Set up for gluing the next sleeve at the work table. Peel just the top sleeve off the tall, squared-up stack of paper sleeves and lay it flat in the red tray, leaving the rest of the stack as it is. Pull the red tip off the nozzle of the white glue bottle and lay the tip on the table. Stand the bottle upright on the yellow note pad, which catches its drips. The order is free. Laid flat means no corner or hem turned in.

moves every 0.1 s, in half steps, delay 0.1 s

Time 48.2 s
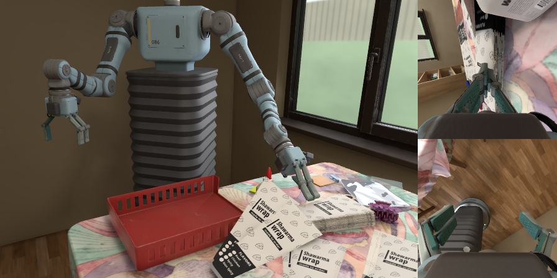C517 R382578496500600500403500525120e397539551 L572604457532556423478583551000e548543554

hold
hold
L503476500503498500500
L508456499506496499521
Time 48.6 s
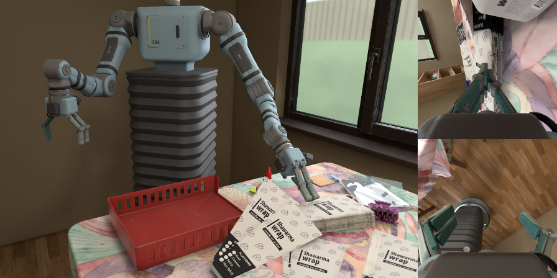C517 R382578496500600500403500525120e397539551 L572603457532556424478583552000e549543554

L521468496515496504500
L531494488526494509539
L528508483529496514500
L517510480530500520523
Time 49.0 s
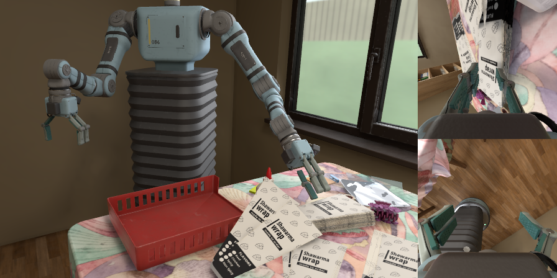C517 R382578496500600499403500525120e397539551 L577600455531569435471572563041e553538548

L503504480524504525500
L490496477518508529528
L479484474513510530500
L473474470506514532525
